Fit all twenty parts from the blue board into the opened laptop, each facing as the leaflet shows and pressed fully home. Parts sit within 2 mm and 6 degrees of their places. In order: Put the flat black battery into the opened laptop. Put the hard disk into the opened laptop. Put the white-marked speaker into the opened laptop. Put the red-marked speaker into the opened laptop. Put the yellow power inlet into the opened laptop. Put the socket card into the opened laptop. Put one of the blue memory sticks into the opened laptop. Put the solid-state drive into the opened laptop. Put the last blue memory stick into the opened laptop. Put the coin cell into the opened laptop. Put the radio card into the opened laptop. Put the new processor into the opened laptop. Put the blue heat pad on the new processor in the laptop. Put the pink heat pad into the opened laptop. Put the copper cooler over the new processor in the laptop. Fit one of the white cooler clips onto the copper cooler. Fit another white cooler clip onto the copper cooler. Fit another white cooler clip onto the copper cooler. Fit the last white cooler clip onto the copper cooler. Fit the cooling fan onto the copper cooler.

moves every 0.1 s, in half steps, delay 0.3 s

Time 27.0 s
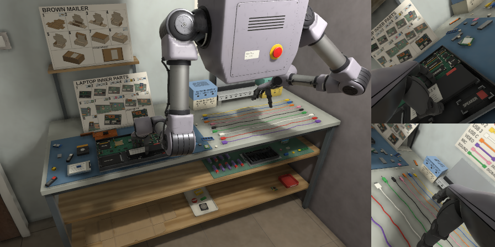C531 R608660577500600500440500580096t515488623i526605624m505606625r484606622l460602603e668595492 L452694512502600500536499407049t515485624i523422625m505422626r486422621l467428609e499621423

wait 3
L500498500t501485498i499508499m500505499r500502500
L500500500t500501500i500501500m500501500r500501500
Li500499500m500499500r500499500l500499500
Li500499500m500499500r500499500
L500498500t500499500i500499500m500499500r500498500l500498500
L500496500t500501500i500499500m500499500r500498500l500498500
L500492500t500504500i500495500m500495500r500495500l499495500
L500490500t500506500i501493500m500494500r499494500l499493500
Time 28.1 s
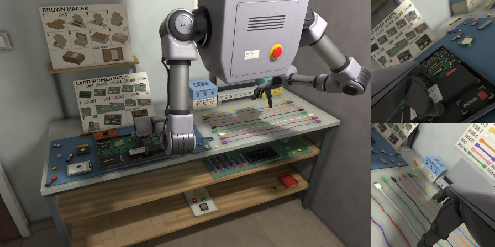C531 R608660577500600500440500580096t515488623i526605624m505606625r484606622l460602603e668595492 L452694512502600500536499407053t515488624i523420625m505420626r486420621l467427609e499621423

L500488500t500504500i500495500m500496500r500496500l498492500
L500486500t500501500i500499500r500499500
L500484500t500499500m500500499l499496500
L499486497l499497500
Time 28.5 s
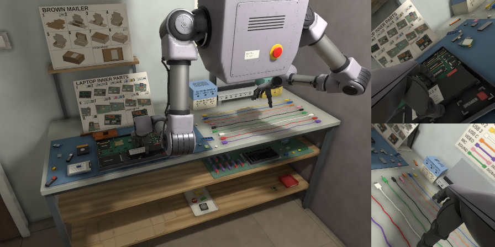C531 R608660577500600500440500580096t515488623i526605624m505606625r484606622l460602603e668595492 L452693512502600500536499407062t515492624i524415625m505415626r486415621l465421609e499621423

Lt500499500
L500498500
hold
hold
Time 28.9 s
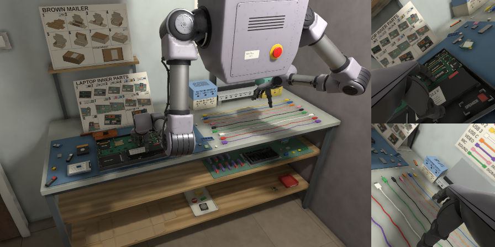C531 R608660577500600500440500580096t515488623i526605624m505606625r484606622l460602603e668595492 L452689512502600500536499407062t515492624i524415625m505415625r486415621l464415609e499620421

B500501500
B500509500
B500523500
B501538499
B501549499
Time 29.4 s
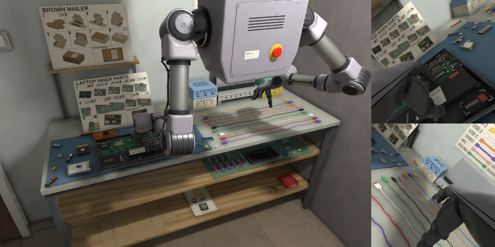C531 R608660577500600500440500580096t515488623i526605624m505606625r484606622l460602603e667595491 L452690512502600500536499407062t515492624i524415625m505415625r486415622l464415609e497620421

B501555499
B500556500
B500550500
B501539500
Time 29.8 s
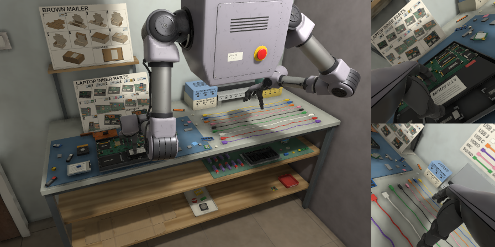C531 R590660570500600500440500580096t515488623i526605624m505606625r484606622l460602603e649595484 L434690505502600500536499407062t515492624i524415625m505415625r486415622l464415609e480620414

B501524499
hold
hold
hold
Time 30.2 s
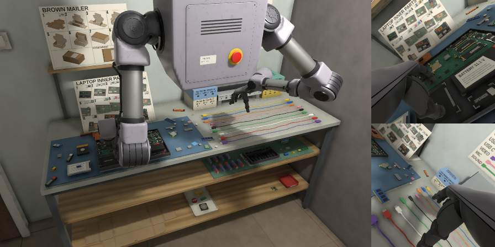C531 R573660563500600500440500580096t515488623i526605624m505606625r484606622l460602603e632595477 L416689498502600500536499407062t515492624i524415625m505415625r486415622l464415609e463620408

hold
hold
hold
L486500492t500501500i500499500m500499500r500499500l500499500
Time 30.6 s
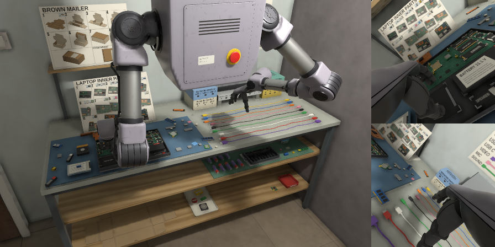C531 R574660563500600500440500580096t515488623i526605624m505606625r484606622l460602603e633595477 L418689498502600500536499407062t515492624i524415625m505415625r486415622l464415609e464620408

L467500481t500504500i500496500m500496500r500496500
L438500467t500508500i501493500m500492500r499492500l499496499
L419500456t500509500i501492500m500491500r499491500l499495499
L406498451501498503500t500506500
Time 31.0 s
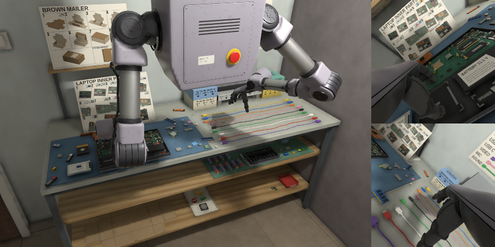C531 R574660563500600500440500580096t515488623i526605624m505606625r484606622l460602603e633595477 L414690496502600499536499407064t515493624i524414625m505414625r486414622l464414609e459619406

L405500448l499497499
L410500451i500499500l499497499
L415500455499500502500
L436500466
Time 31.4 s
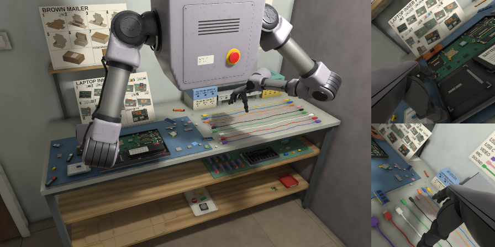C531 R574660563500600500440500580096t515488623i526605624m505606625r484606622l460602603e633595477 L395690486501600500537500407081t515501624i525406625m505405625r485405622l463409608e439611397

L463500480
L482500490
hold
hold
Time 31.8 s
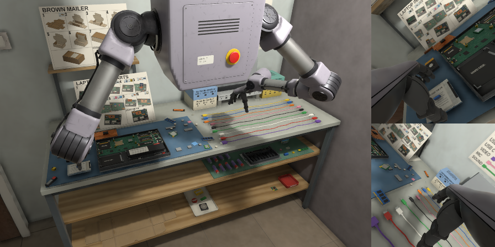C531 R574660563500600500440500580096t515488623i526605624m505606625r484606622l460602603e633595477 L381689479501600500537500407081t515501624i525406625m505405625r485405622l462406607e426603395

hold
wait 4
L501508498
L503518499
L503524499
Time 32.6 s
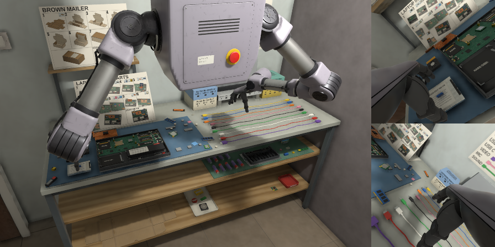C531 R574660563500600500440500580096t515488623i526605624m505606625r484606622l460602603e633595477 L380689479500600500537500407081t515501624i525406625m505405625r485405622l462406607e425603395

L501524498
L501522498
L500516500
L500512500
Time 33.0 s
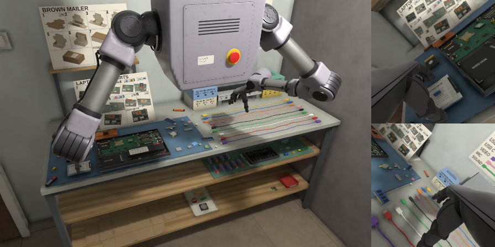C531 R574660563500600500440500580096t515488623i526605624m505606625r484606622l460602603e633595477 L381694478500600500537500407081t515501624i525406625m505405625r485405622l462406607e428605397

L500508500
hold
hold
Lt500499500i500502500m500502500r500502500l500501501
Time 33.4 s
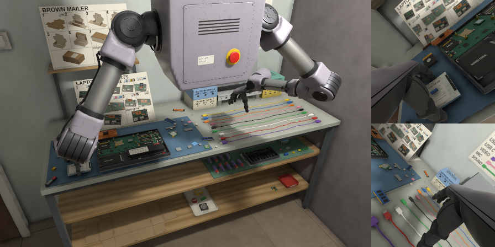C531 R574660563500600500440500580096t515488623i526605624m505606625r484606622l460602603e633595477 L381697478500600500537500407081t515501624i525406625m505405625r485405622l462406607e429607398

Lt500495500i500505500m500506500r500505500l501504502
Ll501503501
Lt500495500i500505500m500505500r500505500
Lt500495500i500505500m500505500r500505500l501503501
Li500505500m500501500r500505500l501504500
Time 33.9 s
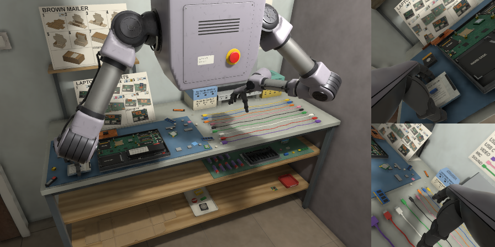C531 R574660563500600500440500580096t515488623i526605624m505606625r484606622l460602603e633595477 L381697478500600500537500407073t515498624i524410625m505410625r485409622l463410609e429607398

Lt500499500i500501500m500499500r500505500l501504500
Lt500496500i500502500m500501500r500501500l501503499
Lt500491500i500504500m500503500
Lt500487500i500506500m500504500r500501500
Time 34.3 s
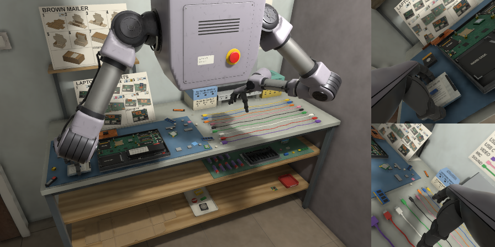C531 R574660563500600500440500580096t515488623i526605624m505606625r484606622l460602603e633595477 L381697478500600500537500407069t515495624i524413625m505412625r486413622l465417611e429607398

hold
Lt501487500i500507500m500504500l500501500
hold
hold
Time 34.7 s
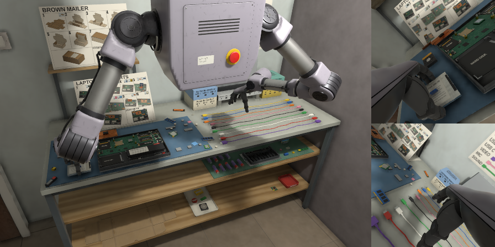C531 R574660563500600500440500580096t515488623i526605624m505606625r484606622l460602603e633595477 L381697478500600500537500407066t515494624i524413625m505413625r486413621l465419609e429607398

L500496500
L500490500
L500478500
L499468502
L497468501
L500474500
L500484500
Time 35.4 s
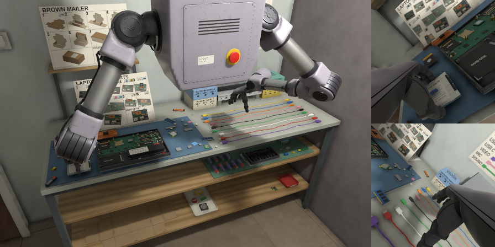C531 R574660563500600500440500580096t515488623i526605624m505606625r484606622l460602603e633595477 L381694478500600500537500407066t515494625i524413625m505413625r486413622l465419609e427605396

hold
hold
hold
hold
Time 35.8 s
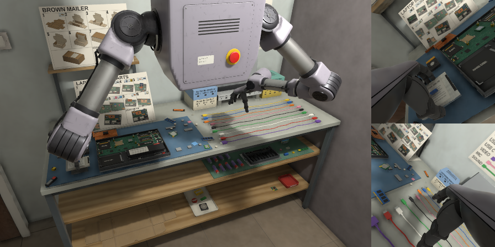C531 R574660563500600500440500580096t515488623i526605624m505606625r484606622l460602603e633595477 L381689478500600500537499407066t515494625i524413625m505413625r486413622l465419609e425602394

L515500506
L532500516
L560500528
L580500536
L591500541
